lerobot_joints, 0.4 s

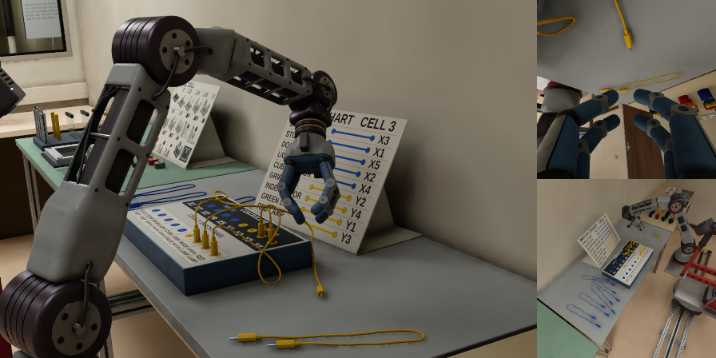R joints -20 27 86 -23 102 64, 779 63 154, -38 -55 -75, 77 -63 8, 18, tips 18 -17 147, 18 17 146, -18 17 147, -18 -17 146. Torso joints 195. Base. Camera 203 -1000 510, 42 88 -23, 90 -44 -6
{"j1.pos": -19.9, "j2.pos": 27.1, "j3.pos": 86.4, "j4.pos": -23.2, "j5.pos": 101.5, "j6.pos": 63.6, "grip.pos": 14, "thumb_x.pos": 18.3, "thumb_y.pos": -17.0, "thumb_z.pos": 146.7, "index_x.pos": 18.4, "index_y.pos": 16.9, "index_z.pos": 146.4, "middle_x.pos": -18.4, "middle_y.pos": 16.5, "middle_z.pos": 146.9, "ring_x.pos": -18.4, "ring_y.pos": -16.8, "ring_z.pos": 146.5, "t1.pos": 194.9, "forward.pos": 0.0, "left.pos": 0.0, "turn_left.pos": 0.0}

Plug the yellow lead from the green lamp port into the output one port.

{"j1.pos": -21.3, "j2.pos": 38.1, "j3.pos": 85.4, "j4.pos": -30.0, "j5.pos": 104.7, "j6.pos": 60.8, "grip.pos": 14, "thumb_x.pos": 18.3, "thumb_y.pos": -17.3, "thumb_z.pos": 147.0, "index_x.pos": 18.4, "index_y.pos": 16.6, "index_z.pos": 146.4, "middle_x.pos": -18.4, "middle_y.pos": 16.6, "middle_z.pos": 146.8, "ring_x.pos": -18.4, "ring_y.pos": -16.9, "ring_z.pos": 146.4, "t1.pos": 194.9, "forward.pos": 0.0, "left.pos": 0.0, "turn_left.pos": 0.0}
